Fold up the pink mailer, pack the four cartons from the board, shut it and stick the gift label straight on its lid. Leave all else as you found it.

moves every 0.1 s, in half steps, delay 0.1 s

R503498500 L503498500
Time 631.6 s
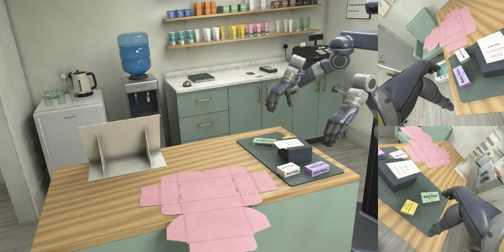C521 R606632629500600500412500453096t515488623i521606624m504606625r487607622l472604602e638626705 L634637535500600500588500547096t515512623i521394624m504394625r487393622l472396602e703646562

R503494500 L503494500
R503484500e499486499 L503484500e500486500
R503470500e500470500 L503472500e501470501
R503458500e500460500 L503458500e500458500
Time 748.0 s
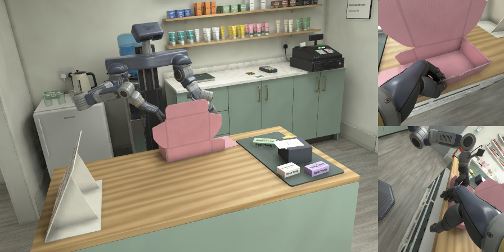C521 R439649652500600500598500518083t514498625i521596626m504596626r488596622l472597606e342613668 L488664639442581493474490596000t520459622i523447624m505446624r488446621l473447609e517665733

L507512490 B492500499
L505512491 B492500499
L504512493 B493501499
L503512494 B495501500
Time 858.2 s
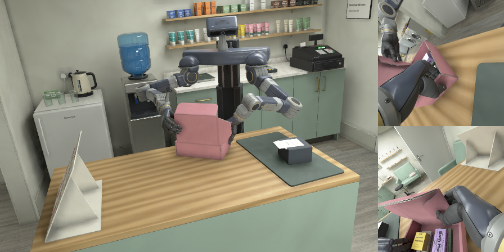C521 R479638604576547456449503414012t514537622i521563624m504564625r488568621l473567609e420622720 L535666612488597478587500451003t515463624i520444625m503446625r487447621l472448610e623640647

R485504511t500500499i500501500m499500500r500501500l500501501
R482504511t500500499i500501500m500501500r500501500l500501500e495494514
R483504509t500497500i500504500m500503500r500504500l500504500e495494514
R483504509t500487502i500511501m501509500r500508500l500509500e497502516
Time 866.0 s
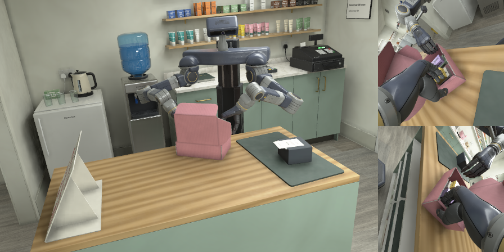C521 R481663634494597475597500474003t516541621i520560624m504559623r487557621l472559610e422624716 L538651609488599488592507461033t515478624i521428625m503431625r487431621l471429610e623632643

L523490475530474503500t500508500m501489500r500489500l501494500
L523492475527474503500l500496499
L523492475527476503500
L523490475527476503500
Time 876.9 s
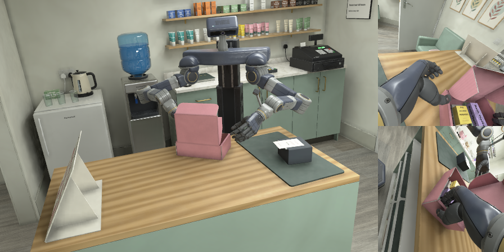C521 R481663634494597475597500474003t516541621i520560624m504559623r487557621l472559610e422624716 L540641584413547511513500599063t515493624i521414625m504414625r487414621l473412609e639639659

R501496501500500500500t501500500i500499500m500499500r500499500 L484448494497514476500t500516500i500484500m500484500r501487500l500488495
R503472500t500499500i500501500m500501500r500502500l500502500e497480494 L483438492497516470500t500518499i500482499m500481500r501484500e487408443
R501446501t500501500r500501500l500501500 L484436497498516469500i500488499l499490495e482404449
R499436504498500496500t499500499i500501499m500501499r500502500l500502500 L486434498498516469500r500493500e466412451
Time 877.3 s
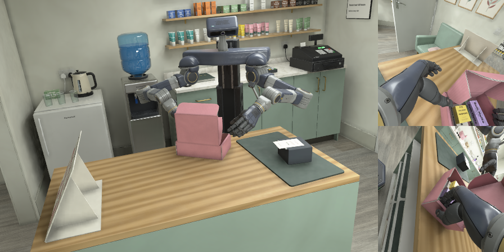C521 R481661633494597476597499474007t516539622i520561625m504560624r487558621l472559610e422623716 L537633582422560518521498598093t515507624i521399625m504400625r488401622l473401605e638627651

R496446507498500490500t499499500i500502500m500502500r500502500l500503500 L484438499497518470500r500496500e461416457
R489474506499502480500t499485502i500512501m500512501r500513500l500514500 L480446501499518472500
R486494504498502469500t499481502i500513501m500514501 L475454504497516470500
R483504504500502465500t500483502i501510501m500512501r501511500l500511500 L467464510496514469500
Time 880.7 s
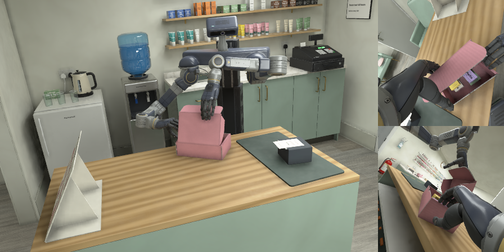C521 R476661635564571470564429471043t515518624i521575625m504577625r487576621l472578609e434654730 L515626615508598515548483586096t515511623i521393624m504394625r488396622l472398604e602581635

L505532515507500495500
L502528510507498495500t500498501i501506502m500503500r500501500l499500500
Rm500493499 L502530507507496495500t500496501
L502530504507496495500t500492502m501502500r500501500
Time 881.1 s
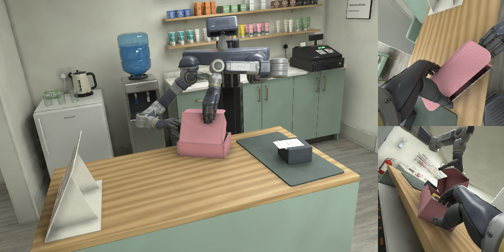C521 R476661636564571470564429471043t515518624i521575625m504577626r487576621l472578609e434654730 L516632618510598518547479586096t515509624i521394624m503395625r488400621l473402606e602584634

L500528503t499492502r500501500
L500520503506498497500t499494501m500503500l500499500
Rm500492498 L501510501i500503501r500501500
Li500504501r500501500
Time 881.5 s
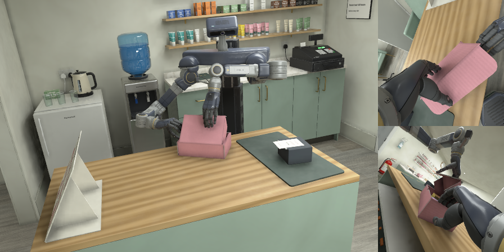C521 R476661636564571471564429471043t515518624i521575625m504577626r487576621l472578609e434654730 L516637619512597522545475586089t515502626i521398625m504398625r488401621l472403606e601586634

Li500504501m500502500l500501500
Li500504501r500502500
Ri499499500 L501502501500500500500t500498500
L501512501490496505500i500504500m500501500l500500501
L503522503479492508500r500502500
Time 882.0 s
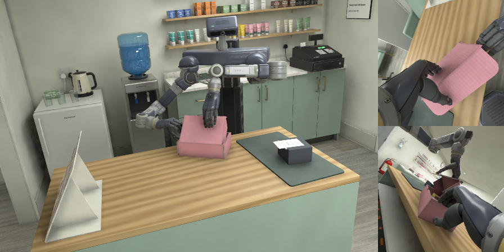C521 R476661636564571471564429471043t515518624i521575625m504576625r487576621l472578609e434654730 L516637619512597522545475586086t515501626i521399626m504401625r488403621l472404606e601586633

L501528501474490511500t501497500i500503500m500501500l500501501e511496502
Ri501500500m501492498 L500530497474492511500t501496500i500503500m500502500l500502501e507500501
L497532489478494510500r499502500e501506499
L493536481482498508500t501494501m500502500
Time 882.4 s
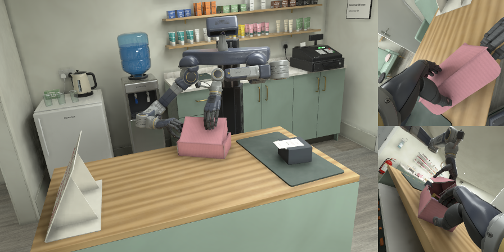C521 R476661636564571471565429471042t515518624i520575625m504576625r487576621l472578609e434653730 L516643619504600505540494591084t514502625i521404626m504402625r488404621l473405607e604586634

L495540490478500510500t502492501i500501500m500502500l500502501
L503540506474500511500r500502500
L503528511479500508500
Lt502493501
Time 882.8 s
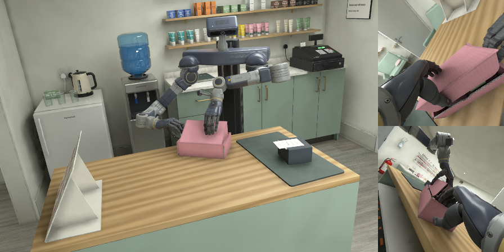C521 R476661635564571470565429471043t515518624i521576625m504576625r487576621l472578609e434653730 L515651617497599489540512591083t514502625i521404626m504404625r487406621l473407608e604589633

Rm500492498 Lt502495501i500503501r500502500
hold
hold
L502506507504500498500t501498500i500501500m500501500r500499500
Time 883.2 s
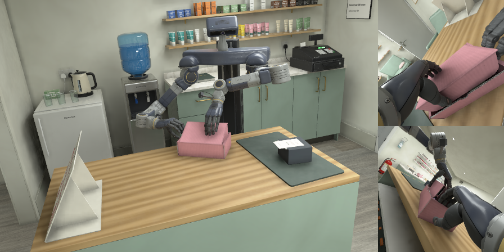C521 R476661635564571470565429471043t515518624i521576625m504576625r487576621l472578609e434653730 L515652618495599484539516590083t514501625i521404626m504403625r487408621l473407608e604590633

L507510517506498497500t500501500i500499500m500499500r500498500l500499500e497496500
L507510522508498497500t500501500i500499500m500499500r500497500l500498499
Rm500491499 L508506524511500497500
L513502533507504498500
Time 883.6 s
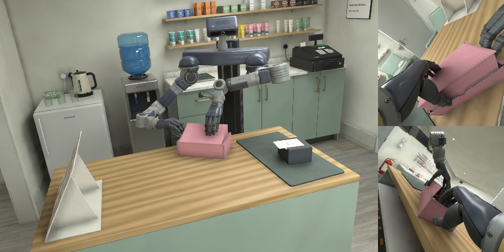C521 R476661635564571471564429471043t515518624i521576625m504576625r487576621l472578609e434654730 L516653620496599487539514591089t514502625i521398625m503398625r487407621l473407608e604590633

L521502546501508501500
L524506551497508503500i500505501m500506501e516498503
L522508547497506503500m500505501e511496502
Ri499499500 L518514540i500504501m500505501
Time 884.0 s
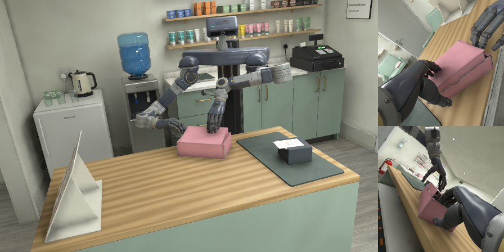C521 R476661636564571470565429471043t515518624i521576625m504576625r487576621l472578609e434654730 L520653629494599487542514590089t514503625i521400625m503398625r487406621l473408608e607589634

L512520532501502499500m501505500
L507524519
L503520508i500499500
Ri500499500 L502484504
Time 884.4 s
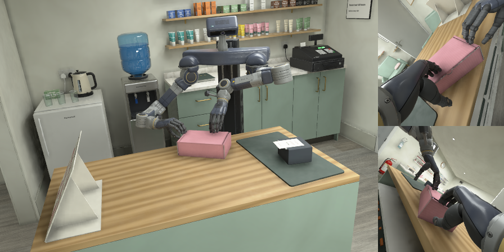C521 R476661636564571470565429471043t515518624i520576625m504576625r487576621l472578609e434653730 L522657635494599487544514589085t514503625i521403626m504402625r487406621l473408608e607591633

L501440501e512462511
Ri501499500 L501444501t500501500i500499500m500498501r500494500l499493497e512462511
Rm501491498 L501476501t501502500
Lm500497500r500496500
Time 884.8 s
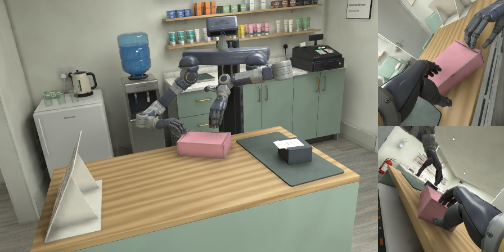C521 R476661636564571470565429471043t515518624i521576625m504576625r487576621l472578609e434653730 L522649636494599487544514589085t514503625i521402626m504404625r487404621l473406607e608586635

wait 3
Rm500491498
L500500500
hold
hold
R502478507502506504500t500502500m500494499r500498500l500497500 L527484473503512497500t500499500i500501500m500503500r500503500l500502501
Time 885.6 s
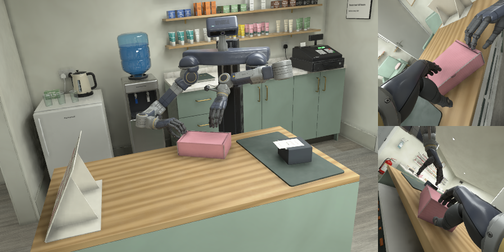C521 R476661635564571470564429471042t515518624i521575625m504576625r487576621l472578609e434654730 L522649636494599488544514589089t515505625i521401626m504401625r487400621l472401605e608586635

R505452512502512504500t500504500m500498500r500496500l500495500 L554468446505524491500t500491500i500509500m500511500r500512500l500509504e616528532
R506454514501522501500m500504501r500496500l500495500 L569462438505526491500t500490499i500510499m500512500r500513500l500510504e618556539
R506476514501532501500t500504500r500496500l500495500e509514556 L569464438507526493500t500491499i500509499m500505500r500506500l500504502e597544545
R505488515500536500500t500503500m500503500r500496500l500495500e519520563 L566464439507528490500t500498499i500503499m500504500r500503500l500503501
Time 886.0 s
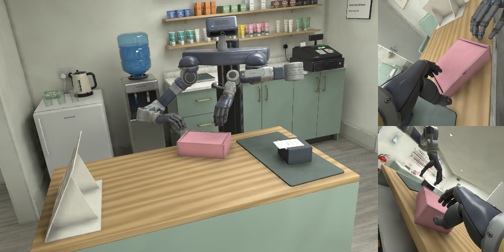C521 R476654637560572465562430464038t515521624i521575625m504573625r487572621l472574609e434654735 L532644627498600492556508582073t515498625i521409626m504410625r487410621l472408608e626592641

R504490517499538499500t500503500i500501500r500496500l500495500e526522561 L565466437507528490500t500497500i500502500
R504490517499538499500t500503500r500496500l500495500 L565472437507528490500t501487500i500507500m500506500
R505490515500536500500t500503500r500496500l500495500 L566478436507528490500t500495500i500504500m500501500
R505490515500536500500t500503500r500496500l500495500 L567486434507530490500t500501500i500500501l499497499
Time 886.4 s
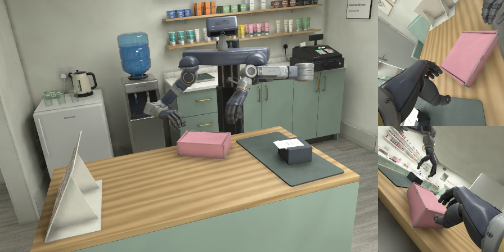C521 R476652639548572449549430448036t515525624i521575625m504576625r487568621l472568609e439659749 L546637613504600497572499569062t515491624i521414625m504414625r487413621l473412610e640595650

R507492517500536500500t500503500r500496500l500495500 L569492433505530488500i500497500
R507490517499536501500t500503500r500496500l500495500 L570496434505530488500
R507490517499536501500t500503500r500496500l500495500 L569498436506530487500e488504489
R507490517500536500500t500503500r500496500l500495500e531510534 L566502436506530487500e481498483
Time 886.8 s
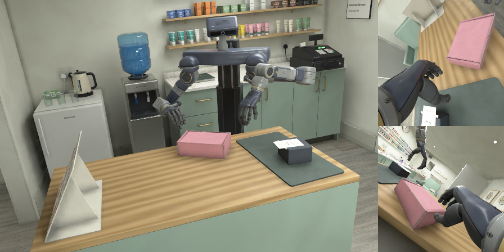C521 R477650642532572438533430437033t515528624i521576625m504576625r487563621l472562609e445661760 L562634598511599501585490551062t515492624i521415625m504414625r487413621l472412609e642600651

R505492515500536500500t500503500r500496500l501495500e556528521 L566500436507528490500e473498476
R505492515500536500500t499503500r500496500l501495500e582544507 L567500434507528490500e466496472
R505492515500538500500t499503500r500496500l500496500e565534505 L569502436505530488500e456490468
R504490514500536500500t500503500r500496500e519508506 L563500439505528488500e449484467
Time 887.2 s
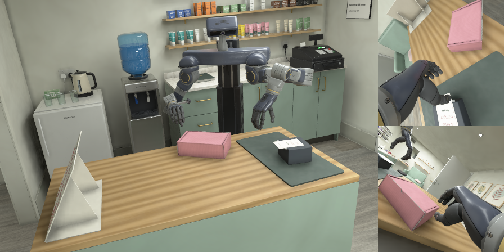C521 R478648645514571431515430430029t515532624i521576625m504576625r487558621l473556609e458667766 L577635583519598504593480530063t515492624i521414625m504414625r487413621l472411609e636599646

R502492513500532500500t500503500r500496500l500499500e496498502 L558500445505524488500e442476466
R502494513499532501500t500503500r500495500e504502493 L539498463502518491500e452478476
R502492513499536501500t500503500e519516479 L516496485
R504488514500538500500t500503500e527524465
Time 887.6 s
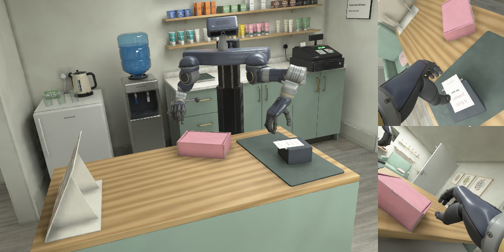C521 R478646647496571430496430429026t515535624i521576625m504576625r487553621l472553609e461669766 L590635572527596504596473512063t515492624i521414625m504414625r487413621l472411609e626595640

R505488515500538500500t500503500e526526453 L503498503
R503492511499528501500t500503500e519520461
R500496506t500503500e510510480
Rt500503500e504502493
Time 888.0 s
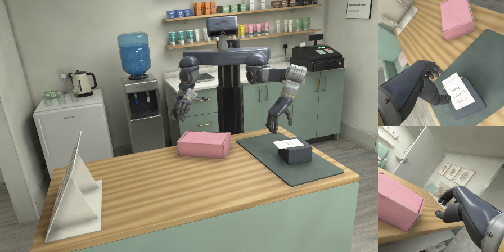C521 R479644650479570432478429433022t515539624i521576625m504576625r487551621l472553609e466673759 L590635571527596503596473511063t515492624i521414625m504414625r487413621l472411609e625595640

Rt500503500
R497500503t500503499i500497500m500499500r500516501l499512501
Rt502516493i499489498m500494499r500519500l500518500
Rt500501500i500495500m500495500r501498500l500498500
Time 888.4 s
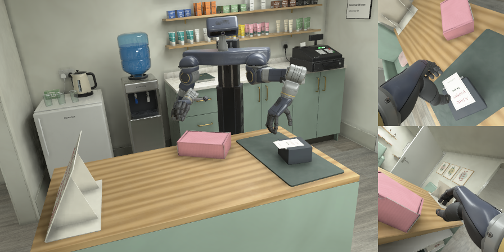C521 R479644650478570433478429433018t515542624i521575625m504576625r487553622l472555610e466674758 L590635571527596503595473512063t515492624i521414625m504414625r487413621l472411609e625595640

Ri500496500m500496500r501494500l501492499 L499498504
Ri500498501m500496501r500494500l501492499
Ri500496500m500496500r500494499l501495499
Ri500496500m500495500
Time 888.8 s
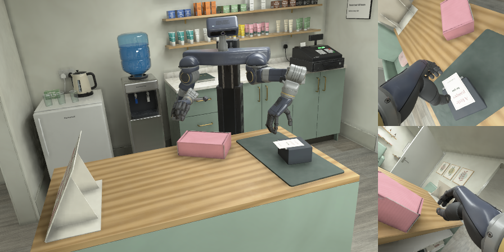C521 R478644650478570433478429433010t515544624i521568625m504570625r488556622l472556609e466674758 L590635571527596503595473512063t515492624i521414625m504414625r487413621l472411609e626595640

Ri500495500m500495500
Ri500496500m500495500r500498500
Ri500495500m500495500
Ri500495500m500495500
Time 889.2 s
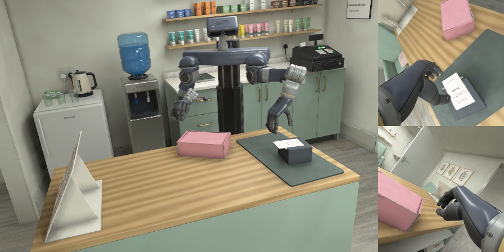C521 R478644650478570433478429433005t515543624i521563625m504564625r488551621l472553609e466674758 L590635571527596503595473512063t515492624i521414625m504414625r487413621l472411609e626595640

Rt500498500i500495500m500495500 L497510503
Ri500495500m500495500 L497536503
Ri500495500m500495500 L499560504
Ri500495500m500495500 L497570506
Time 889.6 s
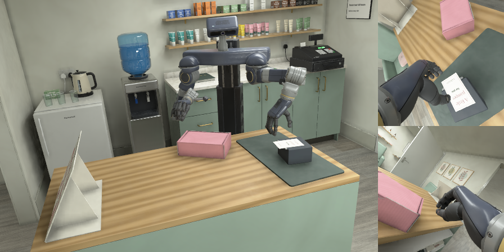C521 R478644650478570433478429433000t515542624i521557625m504558625r487551622l472553609e466674758 L590638571527596503595473512063t515492624i521414625m504414625r487413621l472411609e626597640

Rt500499500i500495500m500495500 L500564506500498500500
Rt500507498i500496498m500498499 L509554505e512524505
Rt502523490i499488494m500495497 L515536508i500501500m500501500r500501500l500501500
Rt504533484i498484492m500493496 L519510506
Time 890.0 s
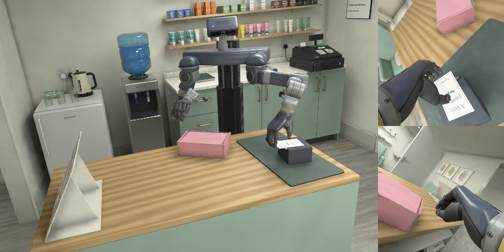C521 R478644650478570433478429433000t515541624i521552626m504552625r487551622l472553609e466673759 L591653572527596504595472513063t515492624i521414625m504414625r487413621l472411609e629605641

Rt503522490i499488495m500496498 L517490505t500498500r500503500l500502500
Rt502510496i497493497m500498499 L510482504t500492500i500504500m500501500l499500499
Rt500493502i497503501m501500500 L502482504t501487499i500507500m500503499r500506500l499502499
Rt500490503i499503501m501501500 Lt501483499i500510500m500504500r500502500
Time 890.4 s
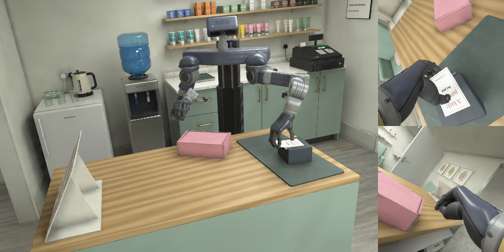C521 R478644650478570433478429433000t514555619i523548624m503552624r487551622l472553609e466673759 L594653573527596503595473512060t515490624i521415625m504415625r487415621l473416611e631605642

Ri500502502 L499496501t501491499i500506500m500502500r500502500l500500499
Rt500491503i501502502m500500501 L499498501t500493499i500505500m500502500r500502500l500497499
Rt499491502i501503502 L497500503t500501500i500502500m499500500l500498500
Ri501503501m500501501 L497500503t500498500i500503500m500501500
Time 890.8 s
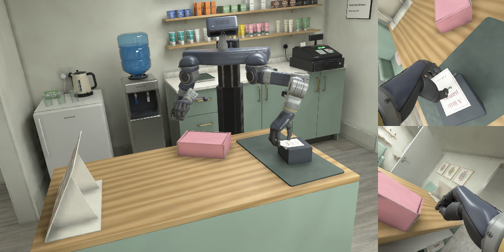C521 R478644650478570433478429433000t514553619i523549625m504552624r487551622l472553609e466673759 L593651573527596503595473513041t516475623i521421625m504418625r487418621l472416610e631604642

Rt498492502 L496500502t500502500i500501500m500499500r500502500
Rt498492502i501504501 L496498502t500498500i500503500m500501500r500502500l500499500
Rt498492501i502505501 L494498503t500502500i500499500m500499500
Rt497492501m500503501 L494498503t500498500i500501500m500501500
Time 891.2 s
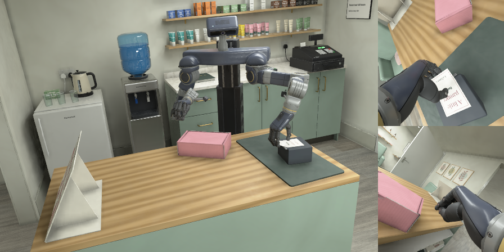C521 R478644650478570433478429433000t514551619i523549625m504551624r487551622l472553609e466673759 L593652572527596503595472513040t516475623i521423625m504418625r487421621l472415610e630604642

L493498502t500502500i500499500m500499500l500499500
Ri502507502 Lt500498500i500501500m500501500
Rt496492501i503507502 L493498502t500502500i500498500m500499500
L494498503t500498500i500500499m500501500
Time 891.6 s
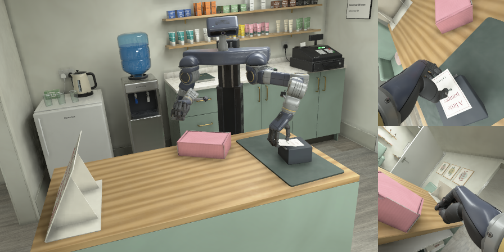C521 R479644650478570433478429433000t514550617i523547625m504550624r487551622l472553609e466673759 L592652572527596503595472512039t516475623i521424625m504418625r487421621l472414610e630605641

L494498503t500497500i500501500m500503500r500502500l501499500
L496498502t500489498i500509499m500509499
Rt496485504m499503503 L496498502t499504501i500500501m500501500l500500499
Rt496484504m499502503 Lt499498502i500506501m500507501r500509500l500509500
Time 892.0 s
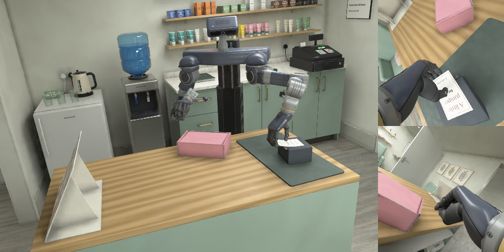C521 R478644650478570433478429433000t514549616i524548625m504550623r487551622l472553609e466673759 L591652572527596503595473512032t516471623i521427625m504422625r487423622l473412610e629605641

Ri502507502 L497498503t499496502i500510501m500511501r500512500l500510500
Rt499492502i500504501 L496498502i500512500r500512500l500511500
Ri499502501m501499500 L496498502t500496500m500506500r500505500l500503500
Rt502499501i499501500 L496498502t500496500i500507500m500506500r500505500l500503500
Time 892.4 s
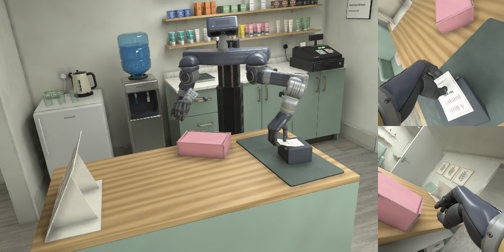C521 R478644650478570433478429433004t510533620i525552626m503552626r487551622l472553609e466673759 L590652572527596503595473512017t515467625i521437626m504433626r487434622l473423610e629605641

Rt502500501i498498500m501498499 Lt500496500i500506500m500506500r500505500l500504500
Rt504516496i497489496m501494497 Li500506500r500505500l500503500
Rt505530487i497481491m501490494 Lt500495500i500507500m500506500r500505500l500504500
Rt506533484i497480490m501490494 Lt500495500m500506500r500505500l500505500
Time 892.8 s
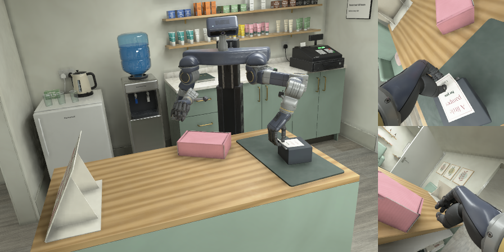C521 R478644650478570433478429433000t513535621i523549625m504549625r487551622l472553609e466673759 L590652572527596503595473513006t515463625i521444626m504440626r487440622l472428610e629605641

Rt505522489i500487493m500494496 Lt500500499m500506500r500505500
Rt505513494i504491496m500496497 Lt500500499i500503499m500506500r500505500l500505500
Rt503505498i504495499m500498499 L499502501t501491497i500505498m500501499r500509500l500510500
Rt502496501i503500500m501501500 Lt501483496i500506498m500501499l500517500
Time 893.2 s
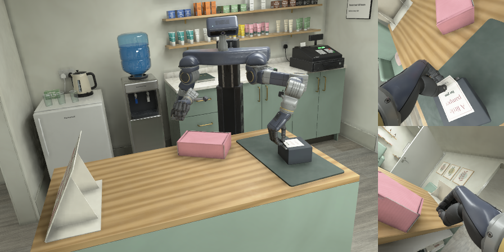C521 R478644650478570433478429433000t512543619i519547624m503548624r487551622l472553609e466673759 L590651572527596503595472513002t515465625i521449626m504446626r487446622l472433610e629604641

Rt500489503i499506502m500502501 Lt502476492i499507497m500502497l501516499e496510499
Lt502475491i499507497l501510499e494520497
Rt500493502 L497500503i499509497m500502499
Rt502512497i499493498m500496499 L504486504t502480492i499510496e497508497
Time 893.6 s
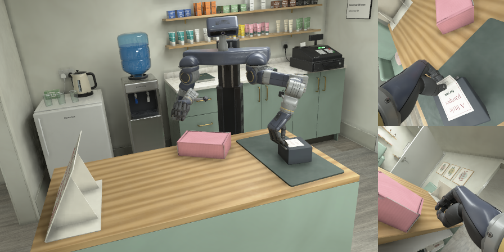C521 R479644650478570433478429433000t513535621i523549625m504550625r487551622l472553609e466673758 L590651572528596503595472513000t515461625i521450626m504448624r487453622l472450609e628606641

Rt504528488i497485493m501492496 L512470505e503496503
Rt506534483i497481490m501490495 L517462505e506478505
Rt505524488i499485492m501493496 L524460506i500508497m500503498e506470503
Rt505516492i503490495m502496497 L529458507
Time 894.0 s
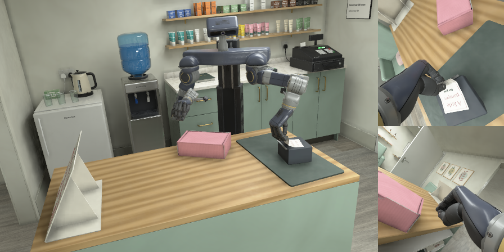C521 R478644650478570433478429433000t511542619i518546624m503547624r487551622l472553609e466673759 L592646572527596503595473512000t514460625i520451625m504447624r487453622l472451609e629605641

Rt504507497i503494498m502498499 L529456507
Rt502498500i501499500m501500500 L529456507
Rt500489503i498507503m500501501 L527456506
Rt500489503i499506502 L524450506
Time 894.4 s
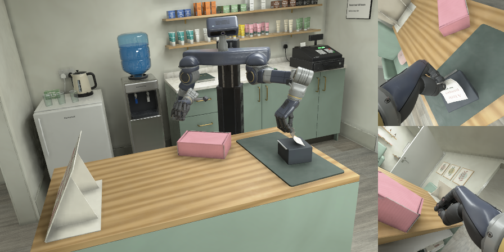C521 R478644650478570433478429433000t513544619i524545624m504549625r487551622l472553609e466673759 L599637573527596503595473513000t514460624i521451625m504447624r487453622l472451609e631600642

L519446506
Rt501503499i500498499m500499499 L503448511501496499500
Rt503521493i498488495m501495497 L481454518501490499500
Rt505533484i497481490m501491495 L448472528503482497500
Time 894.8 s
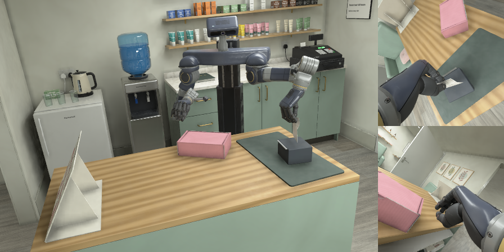C521 R478644650478570433478429433000t513534621i523550626m504549625r487551622l472553609e466673759 L603626574527596504595472514000t514460624i521451625m504447624r487453622l472451609e630594643

Rt505529485m501491495 L418488537503474497500t503481493i499507497m501505498
Rt504518490i498488493m501494496 L404498540503470497500
Rt501492504i502506502m500503501 L404498540503470497500e493496496
Ri504506503m500503502 L404498540503470497500e485490492
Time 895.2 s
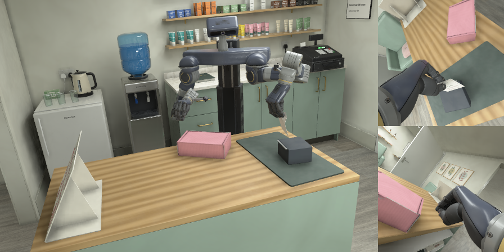C521 R478644650478570433478429433000t512545619i519547624m503548624r487551622l472553609e466673758 L587623581528595511591470530000t514460625i521451625m504447624r487453622l472451609e631594643

Rt501492503 L404498540503470497500e477492487
Rt500495502i502502501 L403498542503470497500e470486486
Rt500498501 L404498540503470497500e465486485
Rt501499501i499499500 L404496540503470497500e455484481
